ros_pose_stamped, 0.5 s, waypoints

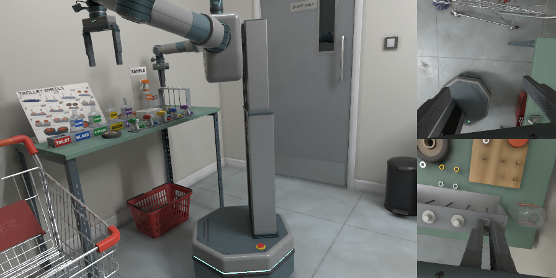R 471 -809 1013, 0 0 -100, 80 -60 0, 11. L 510 326 1217, 0 0 -100, 90 -43 0, 128. Base. Camera 105 1580 1222, 2 -96 -26, -100 0 -8
right_pose: {position: {x: 0.4710, y: -0.8094, z: 1.0131}, orientation: {x: -0.895, y: -0.445, z: 0.001, w: 0.001}}
right_gripper: {position: 0.0108}
left_pose: {position: {x: 0.5103, y: 0.3265, z: 1.2174}, orientation: {x: -0.846, y: -0.533, z: -0.001, w: 0.001}}
left_gripper: {position: 0.1280}
base: {forward: 0.0000, left: 0.0000, turn_left: 0.000}

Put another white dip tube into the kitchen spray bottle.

right_pose: {position: {x: 0.4708, y: -0.8096, z: 1.1320}, orientation: {x: -0.895, y: -0.445, z: 0.002, w: 0.001}}
right_gripper: {position: 0.0072}
left_pose: {position: {x: 0.5100, y: 0.3269, z: 1.2175}, orientation: {x: -0.846, y: -0.533, z: -0.001, w: 0.000}}
base: {forward: 0.0000, left: 0.0001, turn_left: 0.000}
